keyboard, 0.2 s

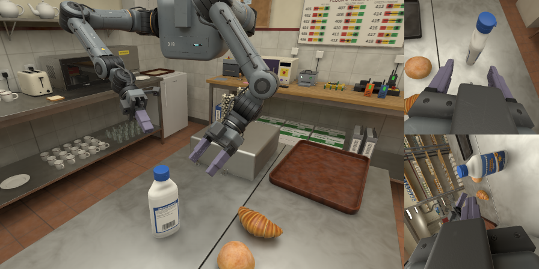R -162 274 628, 50 51 -70, -33 86 39, 0. L 2 342 540, -63 64 -44, -60 -4 80, 70. Base. Camera 537, 0 42 91, 100 0 0

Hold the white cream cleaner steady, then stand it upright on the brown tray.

R> a6 f16 s23 k4 e3 l4 L> a26 f20 s10 k4 e3 j3
